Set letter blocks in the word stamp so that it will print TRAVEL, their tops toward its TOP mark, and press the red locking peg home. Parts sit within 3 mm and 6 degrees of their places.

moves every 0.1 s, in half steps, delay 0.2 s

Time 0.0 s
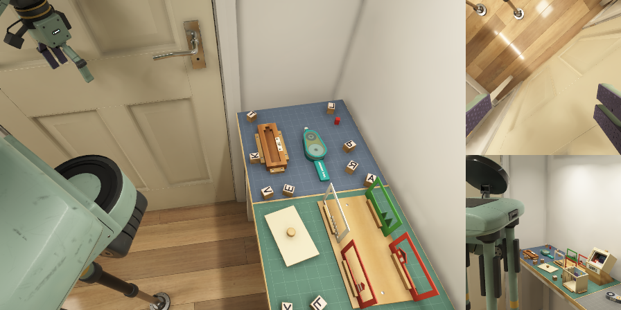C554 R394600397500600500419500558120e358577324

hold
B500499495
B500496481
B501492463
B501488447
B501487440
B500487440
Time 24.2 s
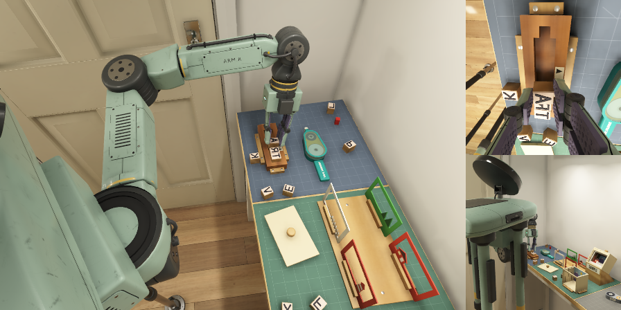C554 R523643371489596476598514511025e440592372

R497504500501500484500
R494506499503500476500
R496506498503500480500
R499508498500500490500
R500508497
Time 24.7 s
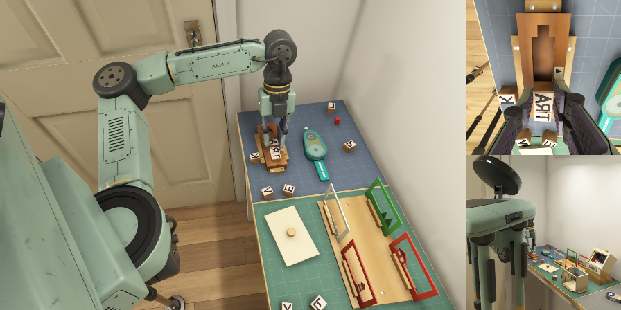C554 R522644371502598478599500511025e432596371

R500508497
R502506499
hold
hold
R500500500500500500510
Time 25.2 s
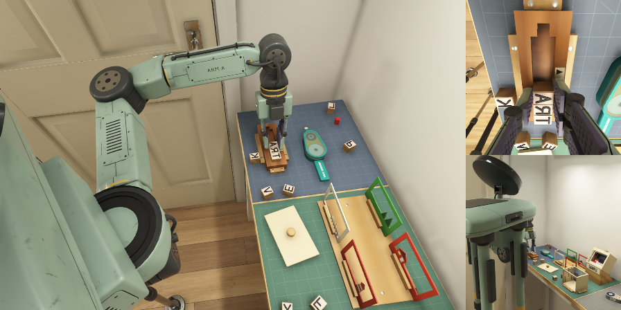C554 R522646370503597477599500511025e432597371

R500500500500500500509
hold
hold
hold
hold
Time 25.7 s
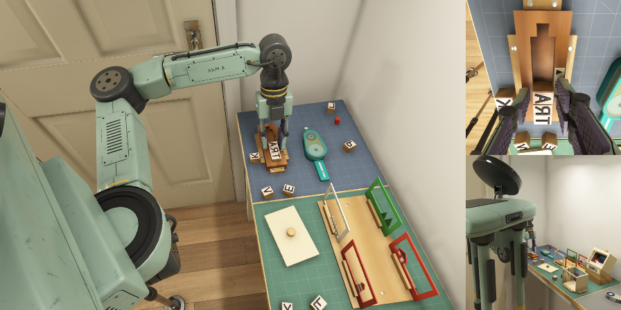C554 R522646370503597477599500511034e432597371

R500476497500498500503e500480497
R498452487503496500500e498466494
R491450453508488501500e484456487
R483464414515478504500e474452481
R480480392521472505500e474444477
R478492386521472505500e488440476
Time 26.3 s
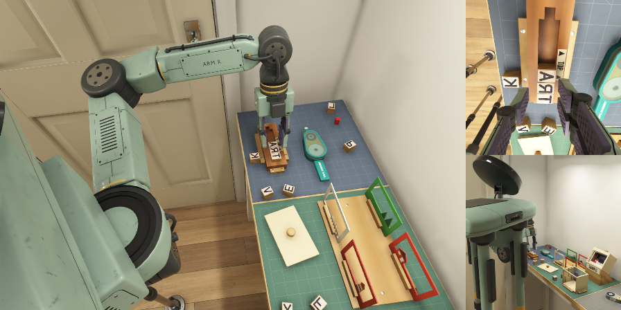C554 R520637361503599483598500519037e429589368

R480498396516474506500e499444481
R483502414512478506500e514470495
R488508438508484504500e519500506
R492512461504490502500e519512509
R496508481
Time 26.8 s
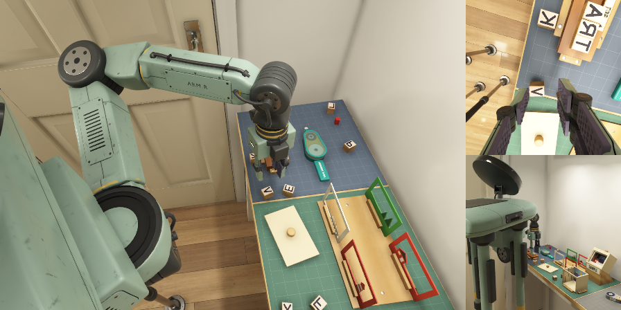C554 R515636337501600499592500539037e429579365

hold
R500500500500500500500
hold
R500504500
R500514500
R502524499
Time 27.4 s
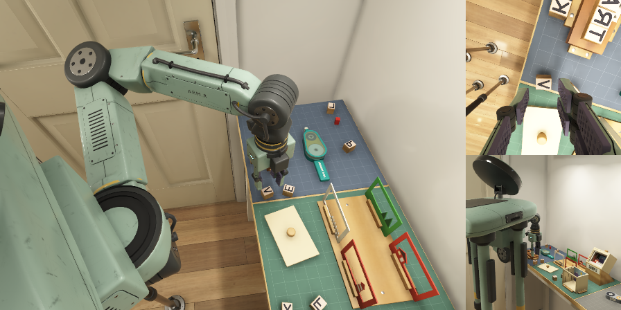C554 R515637334500600500591500541037e430580366

R502530499500502500500
R500532500
R500532500500502500500
R500530500500502500500
R500530500e502508503
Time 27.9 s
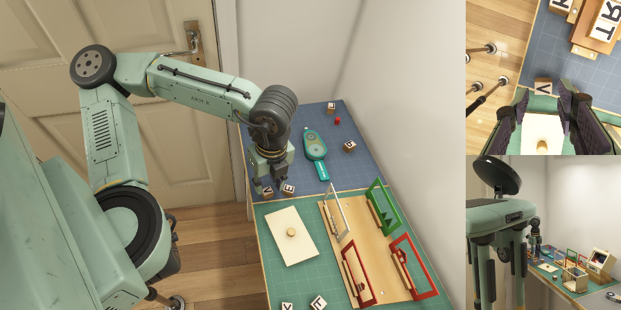C554 R515644334500600500591500540037e431583367

R500526500500502500500e501504502
R500516500
hold
hold
R500500500500500500479
